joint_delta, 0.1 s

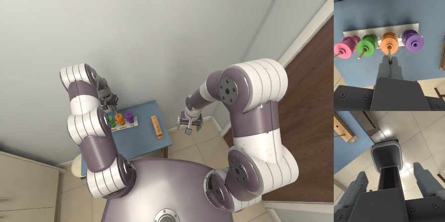R joints -21 11 26 118 0 25 21, 341 -79 291, 0 0 -100, 0 -100 0, 94. L joints 27 51 10 82 0 38 -23, 479 402 210, -1 0 -100, 6 -100 0, 5. Torso joints 858. Base. Camera 13 8 922, 56 5 -83, 9 -100 0

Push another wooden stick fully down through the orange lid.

L500539515482500461500495 B500500500
